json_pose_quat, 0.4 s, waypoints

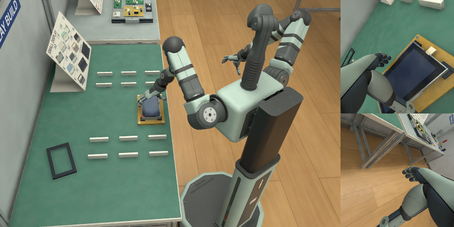R 418 -325 884, -1 0 -100, 100 -2 -1, 81, tips 13 -28 93, 18 106 93, 3 107 94, -10 107 91. L 471 185 846, -5 -15 -99, -49 -86 15, 81, tips 13 27 93, 17 -109 91, 3 -109 92, -10 -110 89. Base. Camera -524 852 2004, 54 -43 -72, -59 -81 4
{"right": {"position": [0.418, -0.325, 0.884], "rotation": [0.006, -0.713, -0.701, 0.005], "gripper": 0.081, "thumb": [0.013, -0.028, 0.093], "index": [0.018, 0.106, 0.093], "middle": [0.003, 0.107, 0.094], "ring": [-0.010, 0.107, 0.091]}, "left": {"position": [0.471, 0.185, 0.846], "rotation": [0.077, 0.965, -0.252, -0.005], "gripper": 0.081, "thumb": [0.013, 0.027, 0.093], "index": [0.017, -0.109, 0.091], "middle": [0.003, -0.109, 0.092], "ring": [-0.010, -0.110, 0.089]}, "base": [0.000, 0.000, 0.000]}

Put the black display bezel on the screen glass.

{"right": {"index": [0.017, 0.107, 0.093]}, "left": {"position": [0.471, 0.185, 0.865], "rotation": [0.077, 0.965, -0.252, -0.006], "index": [0.017, -0.106, 0.093], "middle": [0.003, -0.107, 0.094], "ring": [-0.010, -0.107, 0.091]}}
